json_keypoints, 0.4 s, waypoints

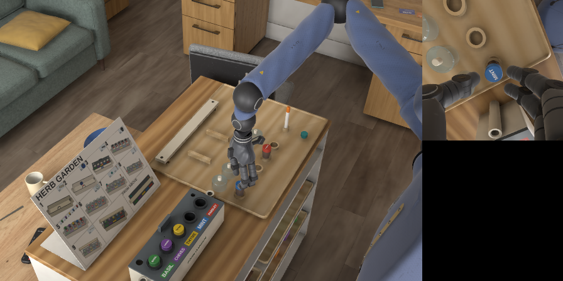R 658 -165 102, 0 0 -100, -83 56 0, 39, tips 0 -31 176, 15 30 178, -15 30 178. Base. Camera 131 930 1407, 37 -63 -68, -86 -51 0
{"arm": {"points": [657.9, -164.6, 222.2, 682.1, -181.3, 102.2, 633.4, -148.7, 102.1], "thumb": [0.0, -31.0, 176.4], "index": [15.2, 30.3, 178.4], "middle": [-15.2, 29.8, 178.2]}, "base": [0.0, 0.0, 0.000]}

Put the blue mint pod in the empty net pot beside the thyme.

{"arm": {"points": [658.6, -164.3, 212.2, 681.0, -180.7, 92.1, 634.5, -149.3, 92.2], "thumb": [0.0, -29.1, 176.4], "index": [15.2, 27.7, 178.3], "middle": [-15.2, 27.1, 178.2]}, "base": [0.1, 0.5, 0.000]}
